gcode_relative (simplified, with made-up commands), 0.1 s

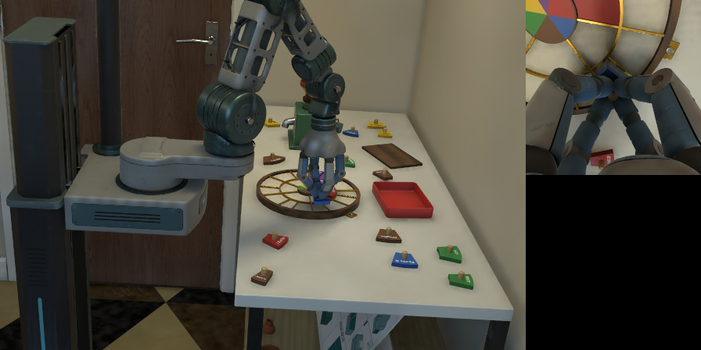R 449 159 62, 5 -5 -100, 29 -96 6, 6, tips 0 -13 157, 13 0 157, 0 12 157, -13 0 157. Base. Camera 261 -1421 783, 3 92 -40, 100 0 6

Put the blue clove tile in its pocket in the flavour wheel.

G91 G1 X0.0 Y-0.3 Z-1.8 A0.0 B0.0 C0.0 S0.0
